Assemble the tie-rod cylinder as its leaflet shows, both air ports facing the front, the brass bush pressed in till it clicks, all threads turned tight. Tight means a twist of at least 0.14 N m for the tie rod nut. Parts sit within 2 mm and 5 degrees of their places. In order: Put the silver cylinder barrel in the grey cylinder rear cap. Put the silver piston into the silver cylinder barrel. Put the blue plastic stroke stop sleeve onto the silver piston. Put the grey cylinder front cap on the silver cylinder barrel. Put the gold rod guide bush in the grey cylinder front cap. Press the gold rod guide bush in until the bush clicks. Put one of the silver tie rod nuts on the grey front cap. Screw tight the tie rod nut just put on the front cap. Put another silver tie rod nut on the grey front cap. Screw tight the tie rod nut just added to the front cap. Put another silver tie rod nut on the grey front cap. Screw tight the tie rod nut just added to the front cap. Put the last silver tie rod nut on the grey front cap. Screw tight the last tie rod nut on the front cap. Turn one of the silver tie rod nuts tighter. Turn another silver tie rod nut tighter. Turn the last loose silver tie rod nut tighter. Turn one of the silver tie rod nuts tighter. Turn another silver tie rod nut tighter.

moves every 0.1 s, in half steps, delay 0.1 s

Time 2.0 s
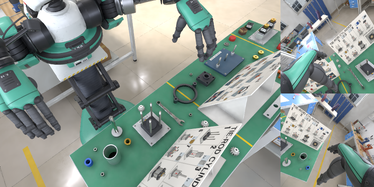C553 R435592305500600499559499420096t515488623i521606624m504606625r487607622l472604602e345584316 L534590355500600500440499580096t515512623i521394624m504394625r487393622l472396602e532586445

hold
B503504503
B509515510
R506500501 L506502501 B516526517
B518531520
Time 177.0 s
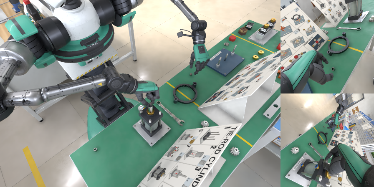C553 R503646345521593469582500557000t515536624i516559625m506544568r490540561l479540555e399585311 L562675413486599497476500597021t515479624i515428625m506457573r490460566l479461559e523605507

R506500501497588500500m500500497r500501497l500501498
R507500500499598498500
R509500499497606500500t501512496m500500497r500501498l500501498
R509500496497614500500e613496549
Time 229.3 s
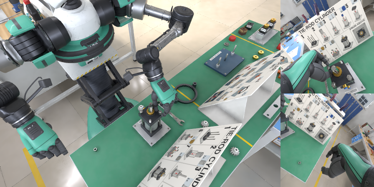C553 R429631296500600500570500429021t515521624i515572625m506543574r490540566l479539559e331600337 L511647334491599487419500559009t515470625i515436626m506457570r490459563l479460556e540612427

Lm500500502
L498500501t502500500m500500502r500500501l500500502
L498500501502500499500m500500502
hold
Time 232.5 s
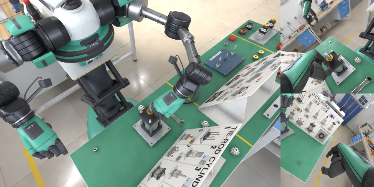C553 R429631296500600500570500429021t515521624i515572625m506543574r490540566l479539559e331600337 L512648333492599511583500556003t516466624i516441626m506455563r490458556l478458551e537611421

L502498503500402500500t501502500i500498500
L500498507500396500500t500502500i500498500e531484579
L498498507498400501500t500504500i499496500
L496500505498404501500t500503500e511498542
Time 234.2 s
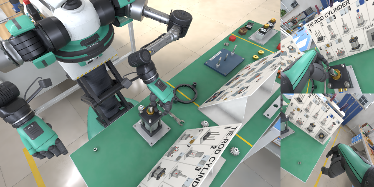C553 R429631296500600500570500429021t515521624i515572625m506543574r490540566l479539559e331600337 L511648334492599488416500554008t514470624i515436626m507457574r490460566l479461559e539613425

hold
L499500498500492500500t502496500i501507499l500500501
L499502498500488500500t501496500
L499502498500492500500t501496500i501506500
L500502500t500497500i500499500
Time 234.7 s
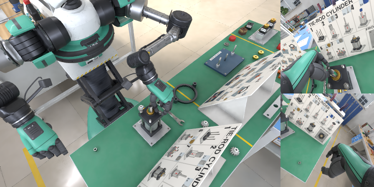C553 R429631296500600500570500429021t515521624i515572625m506543574r490540566l479539559e331600337 L511648334493599487413500549003t515466624i516440626m507457574r490460566l479461560e538613424

Lt500497501
L500500500500504500500t501498499i501506498
L502500499500518500500t501493498i502512497m500500498r500499498l500499498e508490514
L503500498502536499500t502488495i503517495m500500497r500500497l501500497
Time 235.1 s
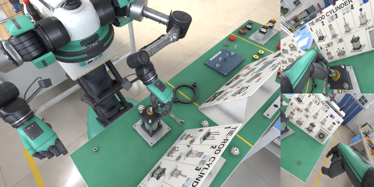C553 R429631296500600500570500429021t515521624i515572625m506543574r490540566l479539559e331600337 L512648334492599488418500557001t515465624i516441625m507457573r490460565l479461559e539613425

L502498499502570499500t501489496i502513496m500500497
L502498499500598500500t501493498i501506498m500500497r500500497l501499497
L503498498498606501500m500500497r500500497l501500497
L503498498498604501500t501492497i500508497m500500497e512484536
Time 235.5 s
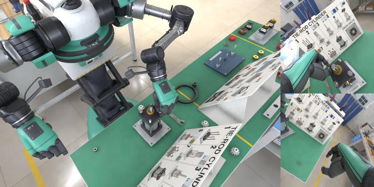C553 R429631296500600500570500429021t515521624i515572625m506543574r490540566l479539559e331600337 L512648334487599496464499593002t515466624i516442625m507456569r490460562l479460556e543612436

L502498496498600501500t501490497i501509497m500500497r500500497l500500498
L502498496497596500500t501489496i502511496m500500497l500500498
L502498496498598501500t500486496i502512496m500500497r500499497
L501498494500604500500t500485495m500500497l500499498
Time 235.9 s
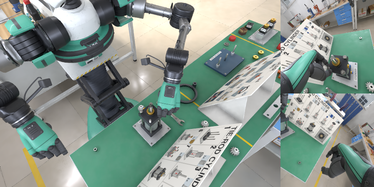C553 R429631296500600500570500429021t515521624i515572625m506543574r490540566l479539559e331600337 L512648334488599506545500589001t516466624i516443625m507456565r491460558l479461553e542611434

L499498496500604500500t500486495
L499498496500594500500m500499498r499499498
L499496496500574500500t499486495l500499499
L500496497500540500500
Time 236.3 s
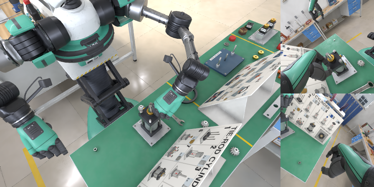C553 R429631296500600500570500429021t515521624i515572625m506543574r490540566l479539559e331600337 L512648333494599511588500548002t517465624i516443625m507455563r490459556l478459551e536612419

hold
Lt498486495r500498499l500499500
hold
L502496499500496500500t498491497i501508497r500499500e504492502
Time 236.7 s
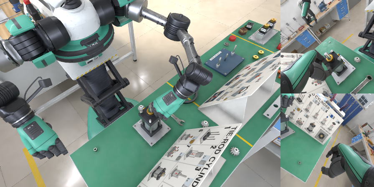C553 R429630296500600500570500429021t515521624i515572625m506543574r490540566l479539559e331600337 L512648333494599511589500546002t517465624i516442625m507455563r490457556l478458551e535612417

L503496500500486500500t500498499i501502499r500501500l500501500
L503494500503466500500t500501500i500499500
L504496502503430500500t500502500i500499500r500501500
L504498505500402500500t500502500i499498500
